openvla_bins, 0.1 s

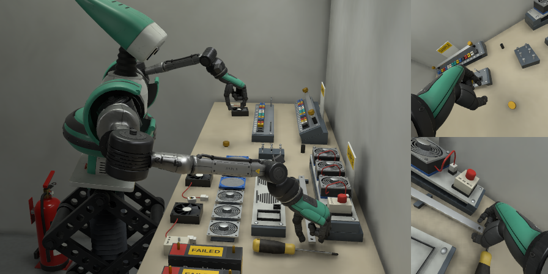R 264 249 1257, 3 90 44, 99 2 -10, 18, tips 15 24 124, 15 69 125, 7 44 74, -10 40 66, -22 39 59. L 119 -118 1970, 1 95 31, -99 6 -15, 18, tips 15 -24 125, 16 -70 125, 6 -44 74, -10 -40 66, -22 -40 59. Base. Camera 1509, -1 -95 -31

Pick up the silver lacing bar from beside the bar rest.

128 128 128 128 128 128 46 128 128 128 128 128 128 128 128 128 128 128 128 128 128 128 127 127 128 128 128 128 45 128 128 128 128 128 128 128 128 128 128 128 128 128 128 128 128 128 128
